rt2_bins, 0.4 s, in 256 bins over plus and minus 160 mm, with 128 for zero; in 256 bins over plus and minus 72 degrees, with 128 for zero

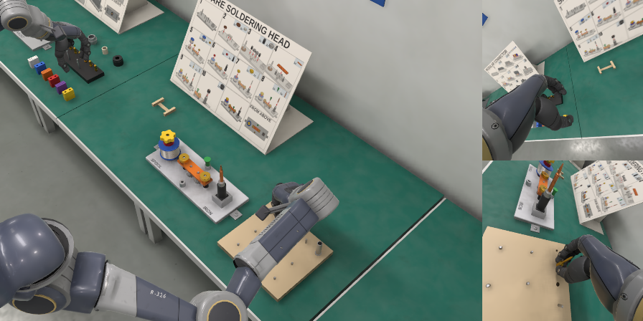R 604 -258 32, 0 0 -100, 43 90 0, 2, tips 15 38 124, 24 56 126, 6 53 124, -9 40 60, -20 39 55. L 481 398 193, 0 -1 -100, -97 -26 1, 48, tips 15 -15 124, 24 -78 125, 6 -78 125, -10 -40 66, -21 -39 60. Base. Camera 11 -756 1097, 45 49 -74, 73 -68 0

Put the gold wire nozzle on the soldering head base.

0 126 130 142 128 128 128 255 128 126 129 128 128 128 128 129 129 128 129 127 127 129 126 128 128 128 128 128 128 125 128 128 128 128 128 128 128 128 128 128 128 128 128 128 128 128 128 128
